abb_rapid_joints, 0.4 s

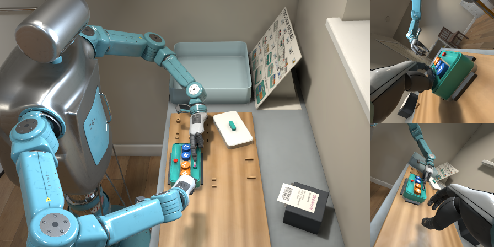R joints 102 69 -118 112 130 -29 -55, 431 -214 130, 0 25 -97, 41 88 22, 33, tips 15 23 125, 24 71 125, 6 71 125. L joints 64 41 -84 91 126 -31 -88, 474 44 57, 21 -42 -88, 9 91 -41, 0, tips 33 -78 95, 29 -110 121, 5 -40 64. Torso joints 308. Base. Camera 513 -891 1067, -7 73 -68, 100 5 -5
T_ROB_R: MoveAbsJ [102.2,69.4,-118.3,111.6,130.1,-29.2,-54.6], vmax, fine, tool0;
T_ROB_R: g_MoveTo 33.5;
T_ROB_R: Set_thumb [15.2,22.5,124.6];
T_ROB_R: Set_index [24.0,71.3,125.1];
T_ROB_R: Set_middle [6.1,70.7,125.1];
T_ROB_L: MoveAbsJ [63.7,40.6,-83.6,90.6,126.3,-30.8,-88.3], vmax, fine, tool0;
T_ROB_L: g_MoveTo 0.0;
T_ROB_L: Set_thumb [33.1,-78.2,95.0];
T_ROB_L: Set_index [28.5,-110.1,120.9];
T_ROB_L: Set_middle [5.4,-40.1,64.0];
Set_torso [307.9];
Set_base [0.0,0.0,0.0];

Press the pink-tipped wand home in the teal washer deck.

T_ROB_R: MoveAbsJ [102.1,69.3,-118.2,111.5,130.2,-29.2,-54.7], vmax, fine, tool0;
T_ROB_R: Set_thumb [15.4,22.8,124.6];
T_ROB_R: Set_index [23.9,71.1,125.0];
T_ROB_R: Set_middle [6.2,70.3,125.1];
T_ROB_L: MoveAbsJ [62.9,41.4,-83.0,92.0,124.5,-28.8,-90.2], vmax, fine, tool0;
T_ROB_L: Set_index [27.5,-106.1,122.9];
T_ROB_L: Set_middle [5.4,-40.1,64.1];
Set_base [0.0,-0.1,0.0];
